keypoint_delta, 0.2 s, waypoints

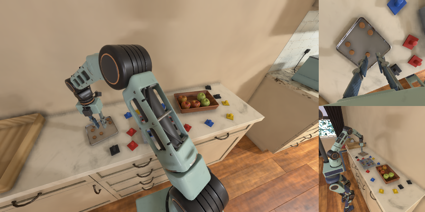R -343 550 431, 1 100 0, 100 -1 7, 30. Base. Camera 637, 0 68 73, 100 0 0

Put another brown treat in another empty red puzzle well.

R483511493498500501498500499 B500500500
